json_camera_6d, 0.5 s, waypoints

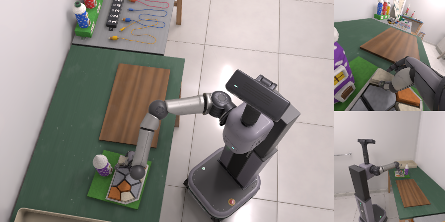R -208 244 1728, -50 33 80, 23 -84 49, 17, tips 13 19 104, 13 60 105, 6 37 53, -8 36 47. Base. Camera 2614, -1 -45 -89
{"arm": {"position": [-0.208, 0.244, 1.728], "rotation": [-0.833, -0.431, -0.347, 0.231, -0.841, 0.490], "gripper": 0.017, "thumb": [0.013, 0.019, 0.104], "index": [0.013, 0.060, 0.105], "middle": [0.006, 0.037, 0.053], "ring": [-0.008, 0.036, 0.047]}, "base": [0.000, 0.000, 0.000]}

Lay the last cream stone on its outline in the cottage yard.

{"arm": {"position": [-0.205, 0.244, 1.736], "rotation": [-0.820, -0.484, -0.305, 0.223, -0.762, 0.609], "gripper": 0.002, "thumb": [0.014, 0.028, 0.102], "index": [0.014, 0.053, 0.103], "middle": [0.006, 0.038, 0.053], "ring": [-0.008, 0.036, 0.047]}, "base": [0.000, 0.000, 0.001]}
